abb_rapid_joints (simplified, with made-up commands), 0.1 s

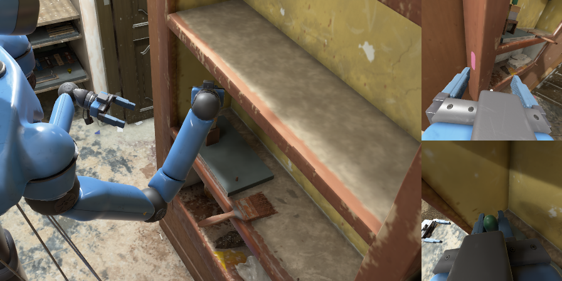R joints -17 37 109 37 -88 -22, 623 89 1372, 47 78 -42, 86 -52 0, 28. L joints 55 -5 119 80 -102 -69, 416 326 1163, 72 -65 -24, -67 -75 0, 94. Torso joints 827. Base. Camera 54 -920 2235, 37 63 -68, 88 -47 4
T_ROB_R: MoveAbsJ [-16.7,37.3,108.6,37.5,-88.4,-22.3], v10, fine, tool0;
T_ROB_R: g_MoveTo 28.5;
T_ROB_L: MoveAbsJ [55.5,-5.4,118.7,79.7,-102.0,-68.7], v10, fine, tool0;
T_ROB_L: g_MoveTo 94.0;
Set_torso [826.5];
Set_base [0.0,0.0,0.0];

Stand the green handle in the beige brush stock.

T_ROB_R: MoveAbsJ [-23.7,33.9,115.4,14.8,-84.9,-8.3], v1000, fine, tool0;
T_ROB_R: g_MoveTo 0.3;
T_ROB_L: MoveAbsJ [55.4,-5.4,118.6,79.6,-101.9,-68.7], v10, fine, tool0;
